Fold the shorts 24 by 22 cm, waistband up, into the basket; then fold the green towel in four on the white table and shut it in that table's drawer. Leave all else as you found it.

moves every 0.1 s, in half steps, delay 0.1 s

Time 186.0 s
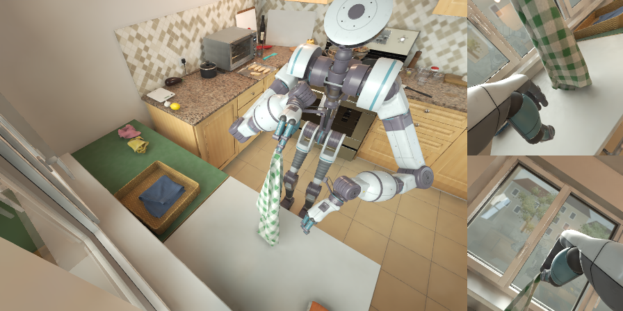C545 R535624382462571440462429440000t517548654i525562654m509556578e504686485 L585744372492599489583513554049t521477653i530407655m506407654e720715420

hold
hold
hold
hold
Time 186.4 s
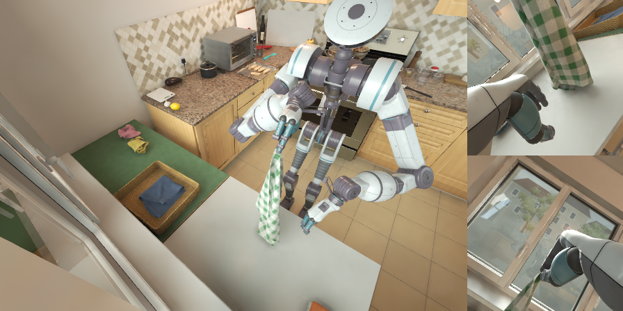C545 R535624382462571440462429440000t517548654i525562654m509556578e504686485 L585744372492599489583513554049t521477653i530407655m506407654e720715420

hold
hold
hold
hold
hold
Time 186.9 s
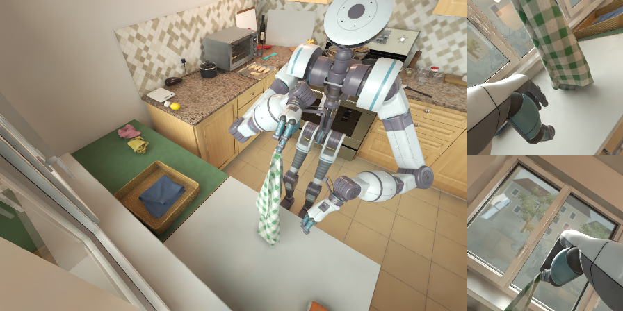C545 R535624382462571440462429440000t517548654i525562654m509556578e504686485 L585744372492599489583513554049t521477653i530407655m506407654e720715420

hold
hold
hold
hold
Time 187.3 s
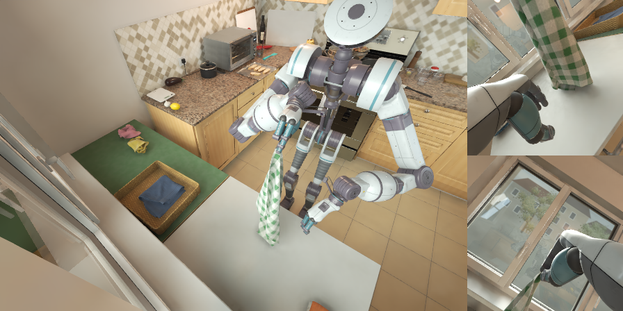C545 R535624382462571440462429440000t517548654i525562654m509556578e504686485 L585744372492599489583513554049t521477653i530407655m506407654e720715420

hold
hold
hold
hold
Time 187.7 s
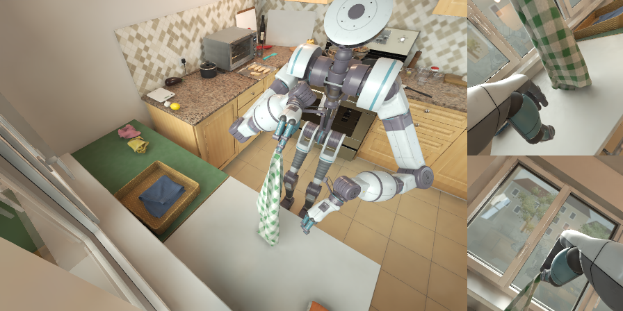C545 R535624382462571440462429440000t517548654i525562654m509556578e504686485 L585744372492599489583513554049t521477653i530407655m506407654e720715420

hold
Li500499500
Lt500505501i499493501m500506497
Lt500516502i497481502m501525482
Lt500525501i494475500m502533462
Lt501527499i493476498m502530447
Lt501522497i495481496m502515462
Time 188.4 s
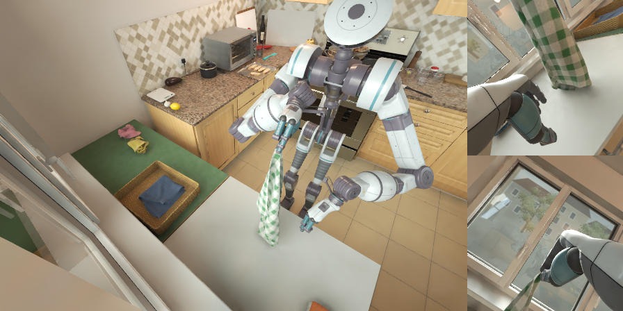C545 R535624382462571440462429440000t517548654i525562654m509556578e504686485 L585744372492599489583513554061t521491655i527390657m506431636e720715420

Lt500513497m501502480
Lm500501491
hold
Lm500501497
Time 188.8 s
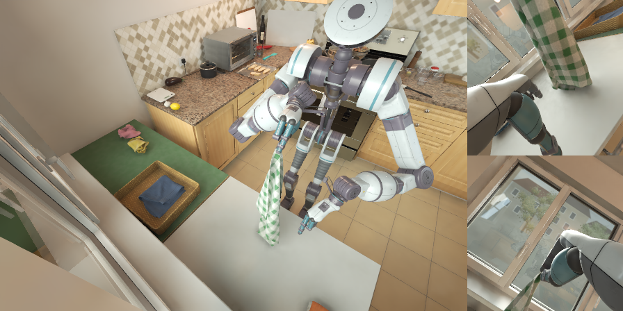C545 R535624382462571440462429440000t517548654i525562654m509556578e504686485 L585744372492599489583513554085t522513652i522371653m508444596e720715420

Lt500495501i500507502
R500496500 L503492500492506499500t500491502i500511502
R500492500498500501500 L504482499482514499500t500488501i500513501
R501490502 L506478501477518500500t500488500i500512500
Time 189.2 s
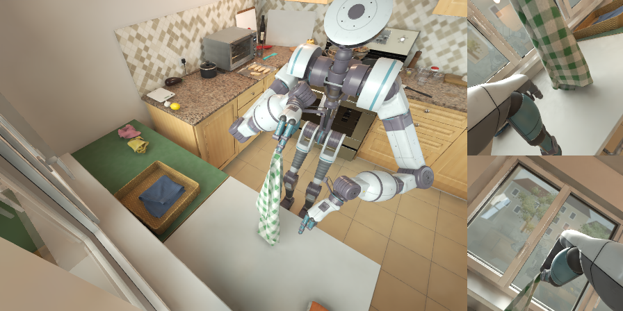C545 R535624382462571440462429440000t517548654i525562654m509556578e504686485 L585743371492599487584514552077t522509653i522377654m508446593e721714420

R501490502498500501500 L506480501476520501500t499489500i499510500
R500488500 L504480502474520500500t499490500i499510500
R500486500498500501500 L503478500476518498500t500490500i500511500
R500486500 L503480500477518500500t500489500i500511500
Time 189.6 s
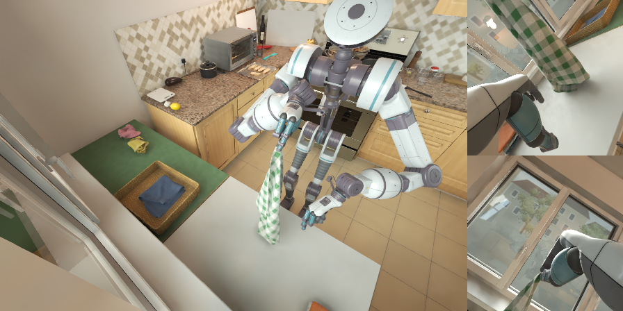C545 R535622383461570439463428441000t517548654i525562654m509556578e504685484 L586739371489596473590521539058t521496653i521390655m508446593e727710419

R500486500498500501500 L504482499477518500500t500490500i500511500
R502484499 L504484502476518498500t500490500i500505500
R503482500498500501500 L503484500474520500500t500491500i500505500
R500482500498500501500 L503484500476520501500t500501500
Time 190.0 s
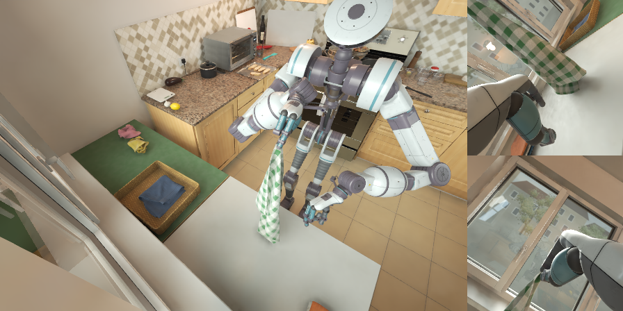C545 R535618382461569439463427442000t517548654i525562654m509556578e504683483 L587734370485589456594526520037t521483653i521404655m508446593e731705417

R500484500498500501500 L503484500477518500500t501494499i501512499m500500498
R500484500498500501500 L501484502477518500500t501500500i500502500m500501500
R498482501 L500484500476520498500t500499500i500501500m500500501
R498480501497500500500 L502486499476520498500t500499500i500497500m500500501
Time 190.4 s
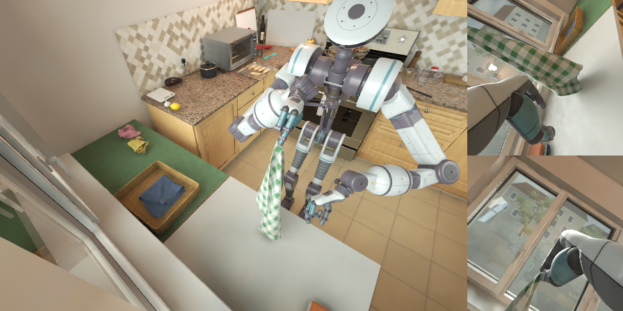C545 R535615382460568438464426443000t517548654i525562654m509556578e504681481 L587730370478580444596528502028t522477653i522412654m508446592e737700415

R500480500496500501500 L502486499474518500500
R500482500 L503490500476518501500i500499500
R501480502 L503490500477518500500
R501478502498500501500e494480492 L502490499477520500500
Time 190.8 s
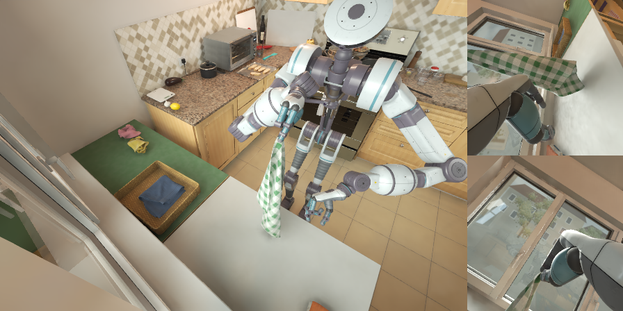C545 R535611382460566437464425444000t517547654i525562654m509556578e503679480 L587727369470568433595526483029t522477653i522409654m508446593e741694414

R502480499 L502490499476518498500
R500480500498500501500 L500490500474512500500
R500478500498500501500 L498492501472508504500
R501476502497500502500 L497492502472504504500
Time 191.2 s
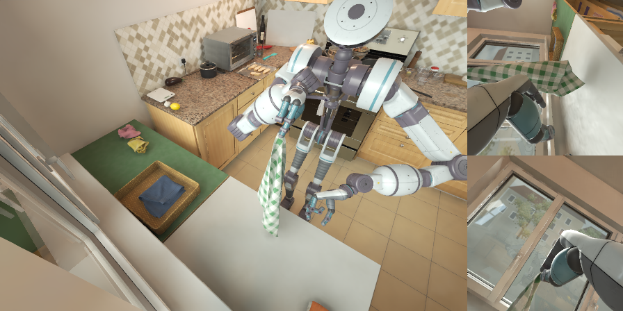C545 R535606382460565436465424445000t517547654i525562654m509556578e503675478 L587724369462556426592520467029t522476653i522408654m508446593e744690413

R501474502497500502500t506520494i503484494 L497492502472502504500
R500472500497500502500t506523492i503481492 L492492503471502505500
R500472500t506526491i504478491 L491494502471502505500
R500472500498500501500t506528489i503476488 L491496505472502504500
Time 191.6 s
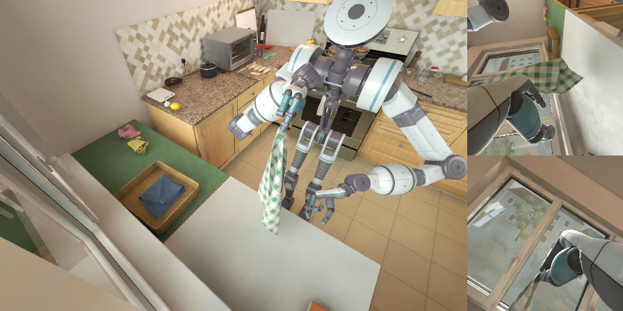C545 R535601383459564435466423446000t518548654i526562654m509556578e502672476 L586722369458541419591516461029t522476653i522408654m508446593e744697420

R500470500497500502500t507530488i502474487 L491494505472502504500
R500470500t508531487i504473486 L490494503471502505500
R498470501497500502500e495476494 L488496504471502505500
R498470501e495476494 L488498504472502504500
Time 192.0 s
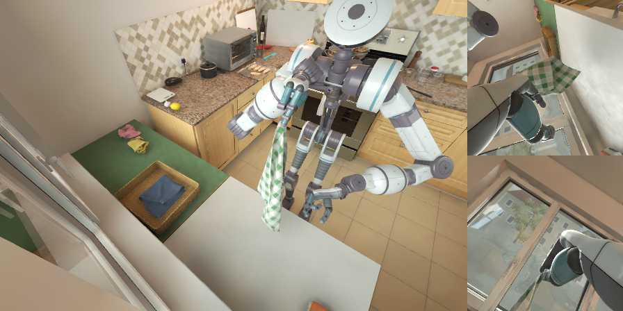C545 R535594382458562434467422447000t515550653i526561654m509556578e503668473 L583719370455519413589510456029t522476653i522408654m508446593e741707430

R500470500496500501500t509530488e498478491 L485496504472502504500
R502472499 L484498502471502505500
R500472500497500502500 L487500503471502505500
R501470502 L487498503473502508500
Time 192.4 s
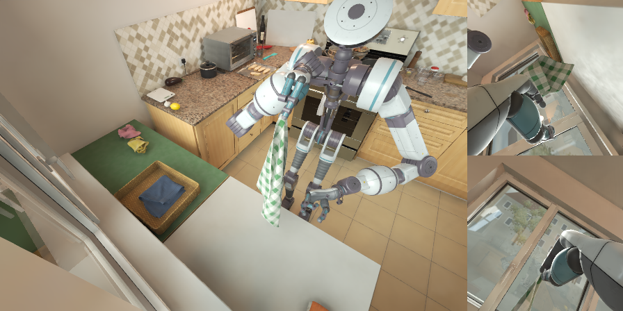C545 R535588382457560433468420449000t515550653i526561654m509556578e502664471 L580718370453499411588503453029t522476653i522408654m508446593e736717442

R501472502498500501500 L484500502474500512500
R500474500498500501500 L480502503473500514500
R498472501497500502500 L478502502471500515500
R498472501496500501500 L476502501472500517500
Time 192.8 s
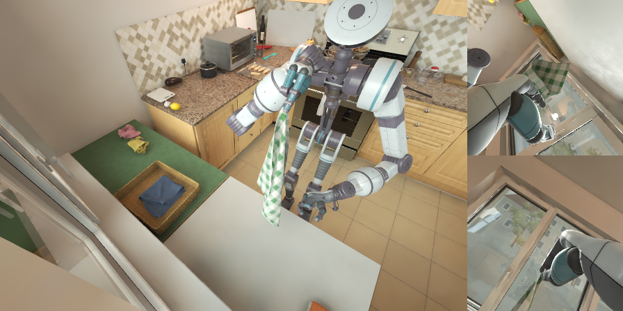C545 R535582382457559432469419450000t515550653i526561654m509556578e502660469 L577717371453478414588500452029t522476653i522408654m508446593e723731462

R500474500496500501500 L474504502474498515500
R500474500 L471500502473498514500
R500472500497500502500 L470500501471500515500
R500474500i505473487 L469502499472500517500e411518526
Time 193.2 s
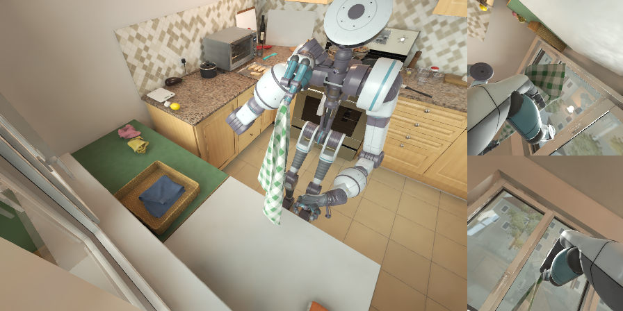C545 R535576383456557430470418452000t515550653i526560654m509556578e502656467 L571716372457456421588500452029t522476653i522408654m508446593e700741480

R500474500498500501500e496476495 L467502500474500515500e428512503
R500474500498500501500e490470500 L467502500474500515500e443508486
R500474500497500502500e486468505 L467502500474500515500e450504475
R500484500e489478506 L476502501482498509500e468502479
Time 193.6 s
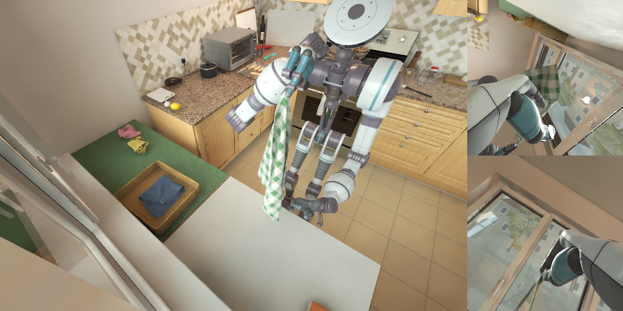C545 R535570383455555430471417453000t514550653i526560654m509556578e501651467 L565716372463436433588500452029t522476653i522408654m508446593e684744482

R500492500
L500502500500500500500
hold
hold
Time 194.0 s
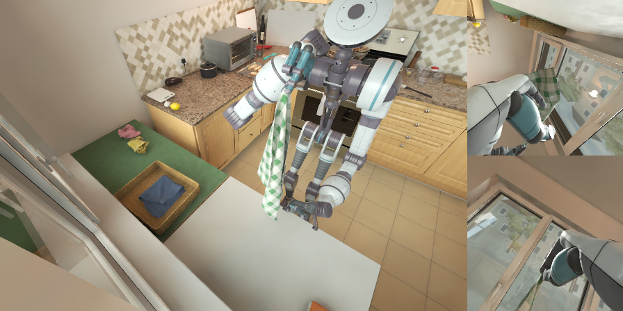C545 R535568382455554429471416454000t514550653i526560654m509556578e500648467 L562716373467429438588500453029t522476653i522408654m508446593e680744479

hold
hold
L499502498
hold
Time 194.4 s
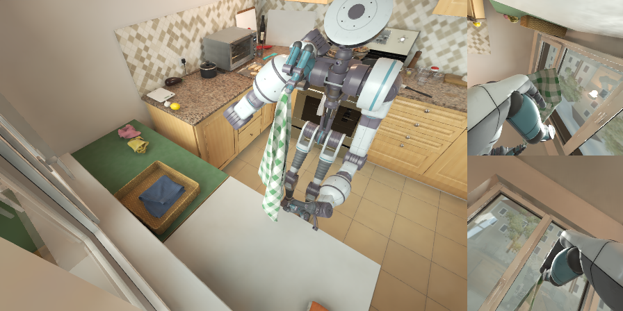C545 R535568383455554429471416454000t514550653i526560654m509556578e500648467 L562716372467429438588500453029t522476653i522408654m508446593e680744479

hold
hold
hold
hold
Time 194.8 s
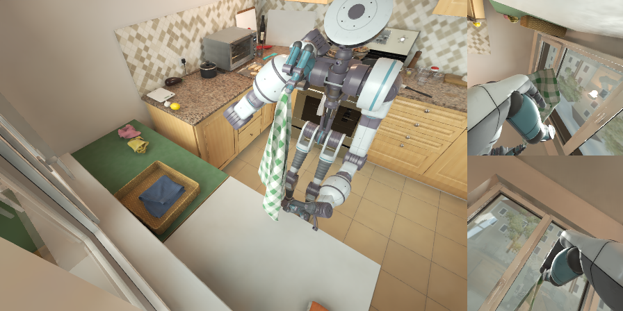C545 R535568383455554429471416454000t514550653i526560654m509556578e500648467 L562716372467429438588500453029t522476653i522408654m508446593e680744479

hold
hold
hold
hold
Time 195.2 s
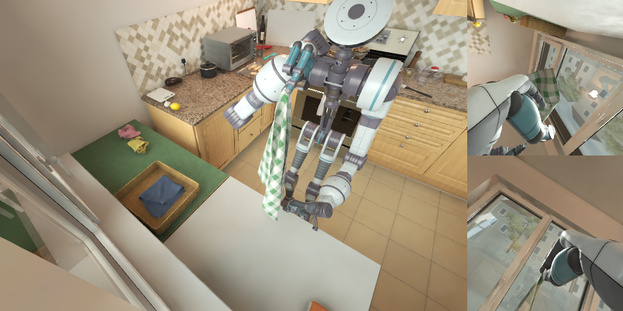C545 R535568383455554429471416454000t514550653i526560654m509556578e500648467 L562716372467429438588500453029t522476653i522408654m508446593e680744479

hold
hold
hold
hold
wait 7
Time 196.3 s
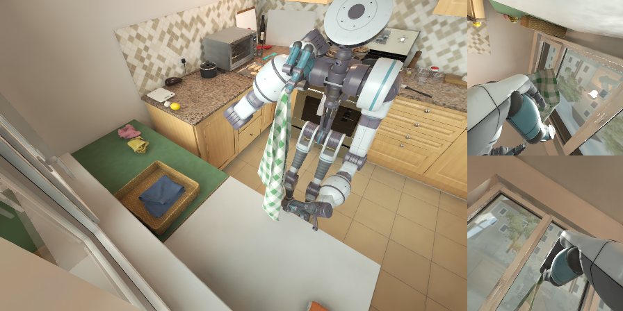C545 R535568383455554429471416454000t514550653i526560654m509556578e500648467 L562716372467429438588500453029t522476653i522408654m508446593e680744479

hold
hold
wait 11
L483502508497500502500e495500491
L465504514494500502500t500496500i500504500e490500480
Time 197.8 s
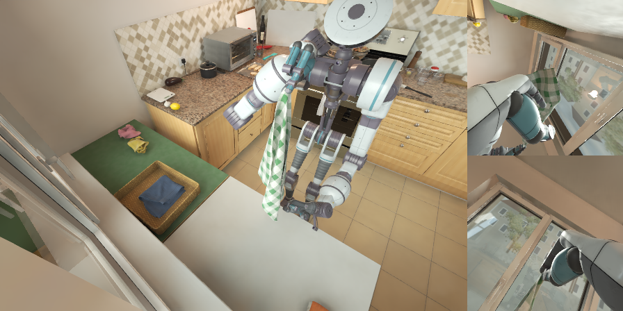C545 R535568383455554429471416454000t514550653i526560654m509556578e500648467 L561716372467429438588500453029t522476653i522408654m508446593e680744479

R500500500 L460506514492500503500e486500475
L464504513492500503500t499496500i500504500e489500473
L467502510492500503500t499496500i500504500e488498474
L472502509492500503500e486498478
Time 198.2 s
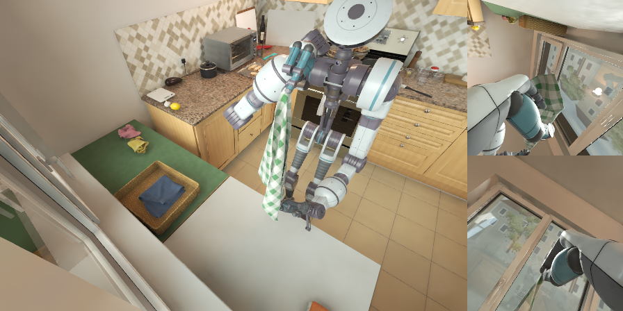C545 R535568383455554429471416454000t514550653i526560654m509556578e500648467 L553717376469425442588500453023t521472653i522412655m508446593e677744474

L478500504494500505500t500499500i500502500e486498478
L484504502495500504500t501492499i501508499m500500498e490500480
L488496497494500502500t500499500i500501500m500499500e494498476
L491490495494500502500t501496499i501504499m500500499e498498474
